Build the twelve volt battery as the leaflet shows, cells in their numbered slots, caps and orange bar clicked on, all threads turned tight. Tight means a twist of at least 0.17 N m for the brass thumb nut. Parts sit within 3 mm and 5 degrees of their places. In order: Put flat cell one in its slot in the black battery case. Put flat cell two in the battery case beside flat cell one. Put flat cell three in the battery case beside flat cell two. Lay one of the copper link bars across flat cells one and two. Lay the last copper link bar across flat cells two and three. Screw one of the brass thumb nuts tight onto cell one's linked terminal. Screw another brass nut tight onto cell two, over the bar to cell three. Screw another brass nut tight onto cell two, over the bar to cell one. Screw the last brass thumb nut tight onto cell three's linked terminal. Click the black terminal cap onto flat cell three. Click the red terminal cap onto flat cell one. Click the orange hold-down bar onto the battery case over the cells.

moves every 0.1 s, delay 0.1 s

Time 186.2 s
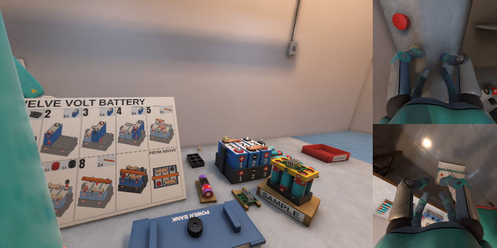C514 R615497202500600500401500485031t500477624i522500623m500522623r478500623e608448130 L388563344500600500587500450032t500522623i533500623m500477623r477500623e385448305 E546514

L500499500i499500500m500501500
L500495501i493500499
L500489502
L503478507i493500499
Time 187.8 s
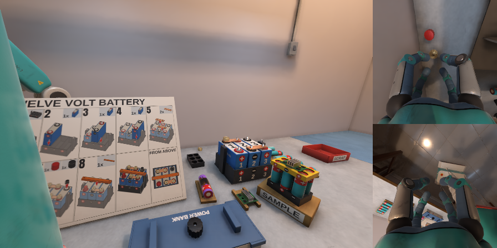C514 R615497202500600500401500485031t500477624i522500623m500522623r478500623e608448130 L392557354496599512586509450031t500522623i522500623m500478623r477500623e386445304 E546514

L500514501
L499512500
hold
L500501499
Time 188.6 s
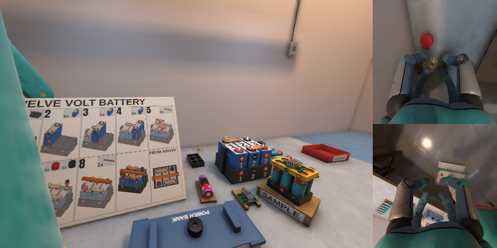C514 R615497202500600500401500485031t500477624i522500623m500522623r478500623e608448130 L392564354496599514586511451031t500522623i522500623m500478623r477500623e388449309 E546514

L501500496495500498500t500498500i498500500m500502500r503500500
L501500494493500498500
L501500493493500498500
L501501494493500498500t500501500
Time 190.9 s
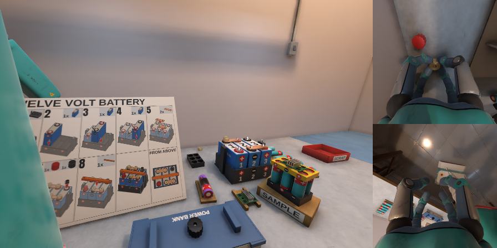C514 R615497202500600500401500485031t500477624i522500623m500522623r478500623e608448130 L393565351500600500586500450017t500515622i515500622m500485622r485500623e388451311 E546514

L501491499
L504483498
L514471496500499500500
L526463496e492485477
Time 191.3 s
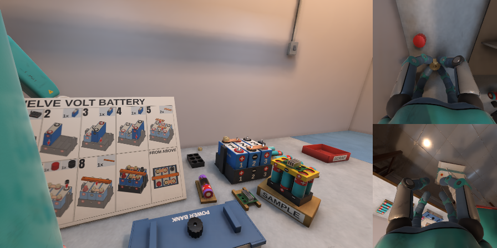C514 R615497202500600500401500485031t500477624i522500623m500522623r478500623e608448130 L393563351500600500587500450017t500515622i515500622m500485622r485500623e387449309 E546514

L538459497500499500500
L547462499500498500500
L554468503499495500500
L558475508500493499500i483500491m500516491r518500490
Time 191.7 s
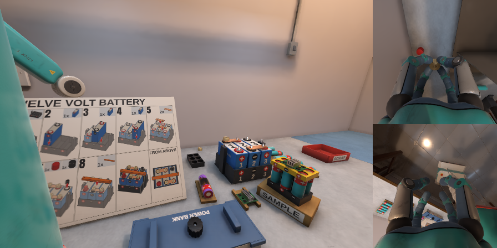C514 R615497202500600500401500485031t500477624i522500623m500522623r478500623e608448130 L409546350500600500588500452017t500515622i515500622m500485622r485500623e385443301 E546514

L560484513500490499500
L561489516500488500500
L561492518500487500500
L561493519500488499500
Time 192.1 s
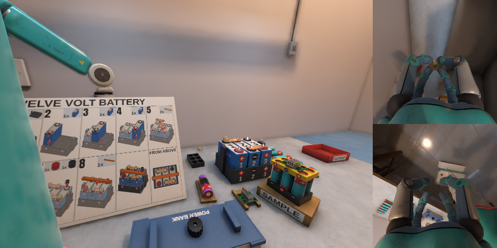C514 R615497202500600500401500485031t500477624i522500623m500522623r478500623e608448130 L434538355500600500593500464017t500515622i515500622m500485622r485500623e390447311 E546514

L561493518500488499500
L561492518500487500500
L562492516500486500500e540521535
L562491513500484500500
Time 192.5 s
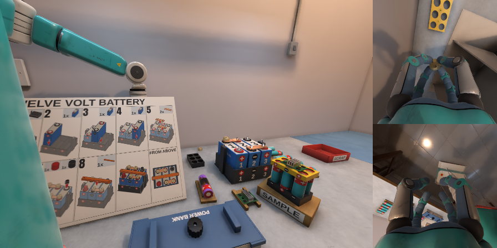C514 R615497202500600500401500485031t500477624i522500623m500522623r478500623e608448130 L457536362500600500598500479017t500515622i515500622m500485622r485500623e402458327 E546514

L560491509501476500500
L554492506501470500500
L541493504500473499500t500488493i483501490m500517491r519501489
L529495501500480499500t500487493i482501490r520501488
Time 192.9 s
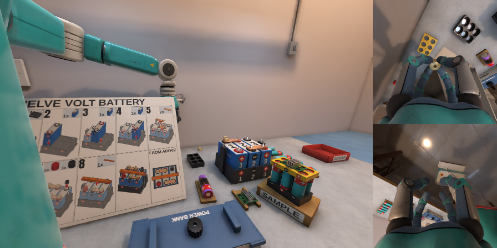C514 R615497202500600500401500485031t500477624i522500623m500522623r478500623e608448130 L486532367499600500599501515017t500515622i515500622m500485622r485500623e420465339 E546514

L526495500500482500500i482501490
L529495498501480500500i482501490r519501488
L540495494501473500500
L548494490500466500500
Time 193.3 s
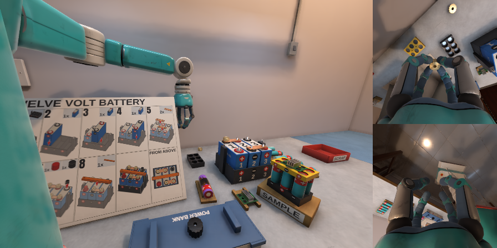C514 R615497202500600500401500485031t500477624i522500623m500522623r478500623e608448130 L499530367500600500590500544017t500515622i515500622m500485622r485500622e432467342 E546514

L546494486500461499500e541501504
L539496484500458499500e534498501
L533497482500458500500
L531498479500458500500
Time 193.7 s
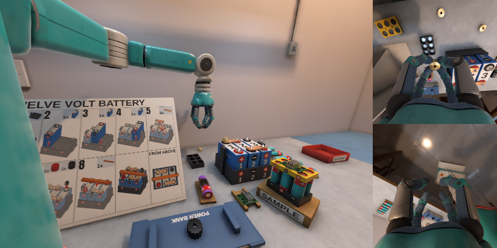C514 R615497202500600500401500485031t500477624i522500623m500522623r478500623e608448130 L518529362500600500554500584017t500515622i515500622m500485622r485500622e448468344 E546514

L531497477500458500500
L530498476500458500500
L530498475500457500500
L530498476500457499500
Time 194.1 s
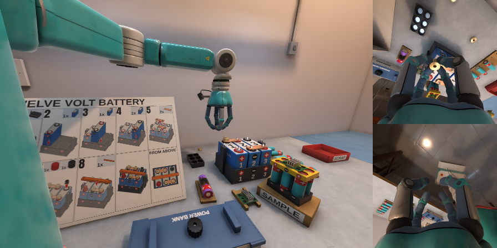C514 R615497202500600500401500485031t500477624i522500623m500522623r478500623e608448130 L532528352500600500495500600017t500515622i515500622m500485622r485500622e460468343 E546514

L530498476500458499500
L530499476500458500500
L528498478500461500500
L524498480500466500500
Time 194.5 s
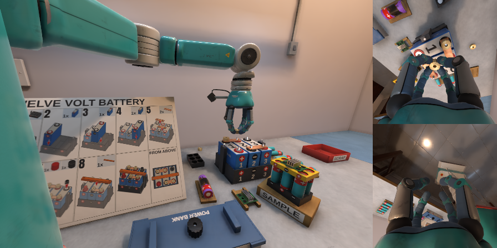C514 R615497202500600500401500485031t500477624i522500623m500522623r478500623e608448130 L545528342500600500438500578017t500515622i515500622m500485622r485500622e472469339 E546514

L517498486500475500500
L511498491500484500500
L504498496500492499500
hold
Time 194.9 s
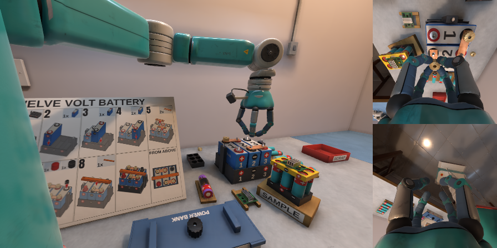C514 R615497202500600500401500485031t500477624i522500623m500522623r478500623e608448130 L553528336500600500413500549017t500515622i515500622m500485622r485500622e480469336 E546514

L499499499500500500500
hold
hold
L499498500
